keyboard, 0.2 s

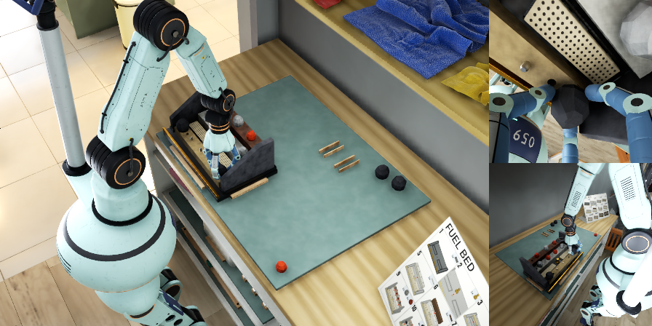R -138 1361 1285, -5 98 -17, 73 -8 -68, 39, tips 0 -28 146, 24 14 146, -24 14 146. Base. Camera 1436, -3 72 69, 100 5 0

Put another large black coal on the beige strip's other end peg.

> r2 z2 thumb 0 -6 1 index 7 4 1 middle -7 4 1
